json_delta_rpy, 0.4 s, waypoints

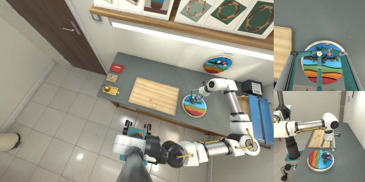R 520 -472 54, 0 0 -100, -47 -88 0, 17, tips 0 -14 199, 13 7 199, -13 8 199. Base. Camera 149 0 944, 35 7 -93, 18 -98 -1

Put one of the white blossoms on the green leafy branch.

{"arm": {"position": {"x": 0.9, "y": 0.1, "z": -6.6}, "rotation": {"roll": 0.5, "pitch": 0.0, "yaw": 0.0}, "grip": 0.01, "thumb": {"thumb_x": 0.0, "thumb_y": 2.2, "thumb_z": -0.6}, "index": {"index_x": -3.3, "index_y": -1.7, "index_z": -1.1}, "middle": {"middle_x": 3.7, "middle_y": -1.5, "middle_z": -1.0}}, "base": {"forward": 0.0, "left": 0.1, "turn_left": 0.0}}
